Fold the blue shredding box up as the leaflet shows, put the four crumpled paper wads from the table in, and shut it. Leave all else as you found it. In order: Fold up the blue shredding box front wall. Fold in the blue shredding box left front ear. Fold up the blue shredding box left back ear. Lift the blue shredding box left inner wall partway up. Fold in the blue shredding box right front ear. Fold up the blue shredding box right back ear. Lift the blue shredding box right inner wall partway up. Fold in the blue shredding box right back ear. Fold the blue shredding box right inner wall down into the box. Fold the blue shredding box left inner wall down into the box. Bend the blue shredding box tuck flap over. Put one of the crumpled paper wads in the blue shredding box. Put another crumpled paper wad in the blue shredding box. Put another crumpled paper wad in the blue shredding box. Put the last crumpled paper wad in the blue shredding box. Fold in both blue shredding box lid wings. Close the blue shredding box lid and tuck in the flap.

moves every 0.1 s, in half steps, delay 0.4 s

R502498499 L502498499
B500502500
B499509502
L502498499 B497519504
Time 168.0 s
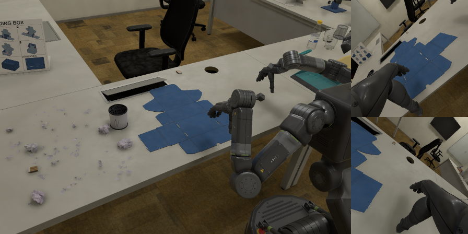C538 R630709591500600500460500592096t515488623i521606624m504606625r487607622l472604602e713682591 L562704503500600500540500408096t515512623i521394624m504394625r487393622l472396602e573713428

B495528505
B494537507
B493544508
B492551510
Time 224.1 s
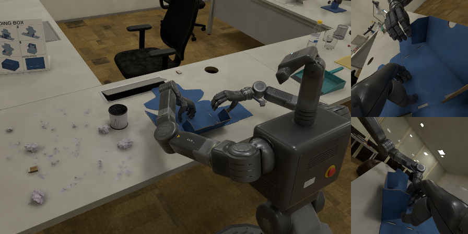C538 R566723551439577483425437480052t515513624i521580626m504580625r488581622l472583609e680708532 L526738551500600500416500445045t515483625i521423625m504423625r487422622l472421609e504694465

Lm500499500
Li501497500
R500500500 Lt495497499
hold
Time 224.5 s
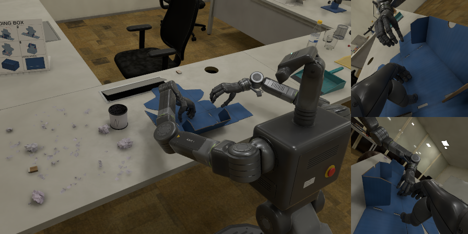C538 R566722566448584488418446481052t515513624i521580626m504580625r488581622l472583609e675702537 L526738551500600500416500445044t515483625i521423626m504425625r487422622l472421609e504694464

Rt500497501i500505501m500494498r500498499 Li500498500m500498500
Rt500489502i498513501m500479488r500483493l501491500
Rt500481500i496519499m501467469r501464474l504473493 Li500498501
Rt500480498i495519497m502473460r502464456l507457469 Li500499501
Rt500486497i496513497m502486468r501479456l505467455
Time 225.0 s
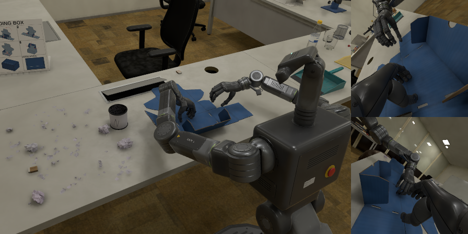C538 R566722566448585488418447481052t515513624i521580626m504580625r488581622l472583609e674701538 L526738551500600500416500445044t515483624i521423625m504425625r487422622l472421609e504694465

Rr501494475l502486463
Rm500498493l500500481 Lm500501500
Rm500499495r500500498
Rm500500496r500500498l500501497 Lt495496500
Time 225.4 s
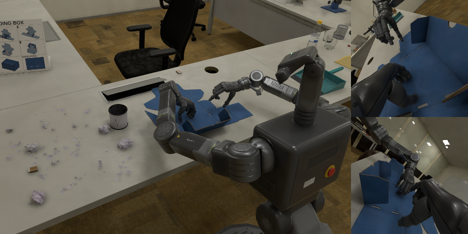C538 R566722566448585488418447481063t515495625i517600625m505547594r489545595l477552599e674701538 L526738551500600500416500445045t515483624i521423625m504423625r487422622l472421609e504694464

Li501499501
Rr500500498
R498500501499502498500t500508502i500492502r500501498
R496506512500502493500t500514502i500486502
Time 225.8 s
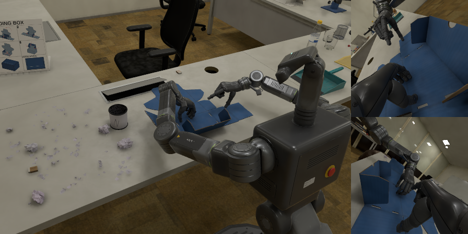C538 R566722566448585488418447481071t515488623i515606623m506543577r490539570l478539561e674701538 L526738551500600500416500445045t515483624i521423625m504424625r487422622l472421609e504694464

R493514523502502487500t500516499i500483497
R492518529502502485500t500513494i500487493 Lt494495499
R493518530504504484500t500511487i500489486 Li500499500
R493518530504504484500t501510485i501492488
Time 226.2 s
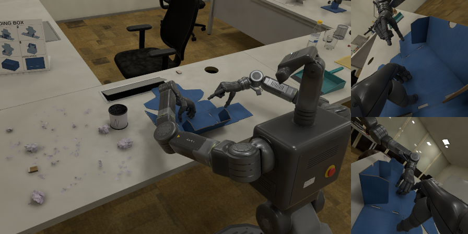C538 R566722567449585488417447481065t515492624i515601625m506544575r490540567l478539560e674701538 L526738551500600500416501445045t515483624i521424626m504424625r487422622l472421609e504694464

R493518530503504486500t500504491i500497492e475480513 Lt496496500
R493520530502504485500t500503496i500499500
R493518530504504484500t500508498i500494500m500500498r500500498l501500498
R493518530504504484500t500502499i500498499m500500499r500500499l501500500 Lt497497500
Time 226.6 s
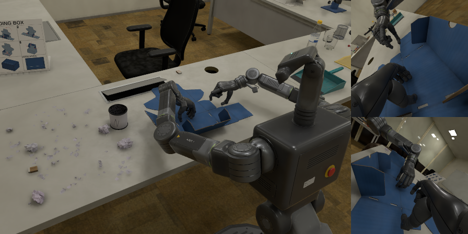C538 R565726573458590491411457482036t515511615i515581614m506544575r490540566l478539560e669699540 L526738551500600501416501445044t514482624i521423626m504424625r487422622l472421609e504694464

R493518530503502486500t500505499i501494497m500500498r500500498l501500499
R493520527502502485500t501508498i502491496m500500497r500500497l500500497
R492518529504504484500t500498499i500503498m500500501r500500501l500500501 Lt498497500
R492518529504504484500i499506500
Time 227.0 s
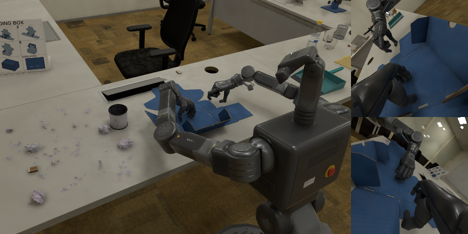C538 R564730579468595494407468484027t516518608i516576611m506544573r490540565l479539559e663695543 L526738551500600500416500445044t514482624i521423625m504424625r487422622l472421609e504694464

R493518530503504486500t500493500r500500502l500500502 Lt498498500
R495526519504502491500
R497532507 Lt499498500
R497532499
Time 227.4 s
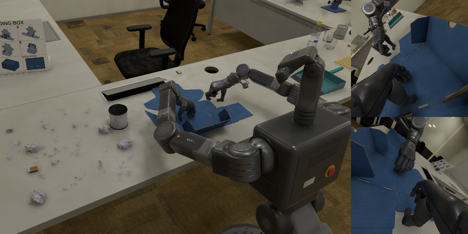C538 R563734585479598496403479485023t516521607i517573607m506544573r490540565l479539558e655692544 L526738551500600500416500445044t514482624i521423625m504424625r487422622l472421609e504694465

R493524497
R482512490
R471504483 Lt499498500
R475502485
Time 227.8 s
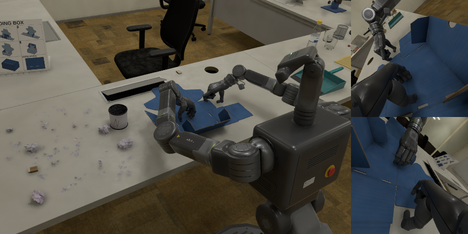C538 R563740589484599498402484486029t516516607i516578608m506544574r490540566l478539559e649692544 L526738551500600500416500445044t514482624i521423625m504424625r487422622l472421609e504694465

Lt500499500
R492504495498500501500
Lt500498500i500499500
Rt501502500
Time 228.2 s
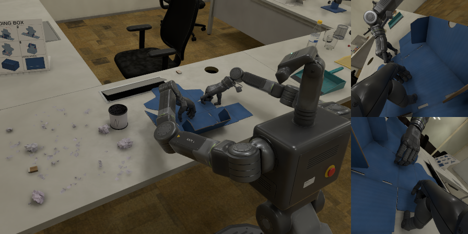C538 R559742587485599498402485486031t515515607i516578608m506544574r490540566l478539559e647694543 L526738551500600500416500446044t514482624i521423625m504424625r487422622l472421609e504694465

R492502495t501502499
R492498495t501503499
R492496495t502503499 Lt501497501
R492492495 Lm500499501
R491490496t502503499 Li499498501
R490488495
R490486495t502504498 Lt501498500
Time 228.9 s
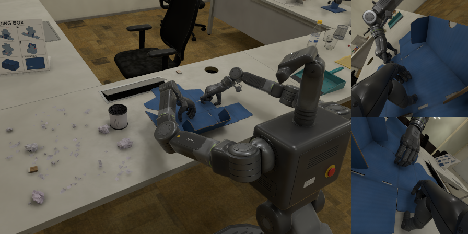C538 R559742587485599498402485486031t515515607i516578608m506544574r490540566l478539559e646693543 L526738552500600500416500446044t514483624i521424625m504424625r487422622l472421609e504694465

R491484494
R489482493499500503500
R488482491499500505500 Lm500499500
R488482491498500508500t502504498 Lt502498500
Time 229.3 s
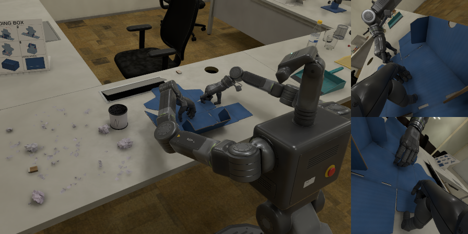C538 R559741587485599498402485486031t515515608i516578608m506544574r490540566l478539559e646693543 L526738552499600500416500446044t514483625i521424625m504424625r487422622l472421609e504694465

R488482491497500511500
R485480490497500511500t502503498 Lm500499500
R484482489497500511500t502503498e510500501
R483482487498502513500e512502500
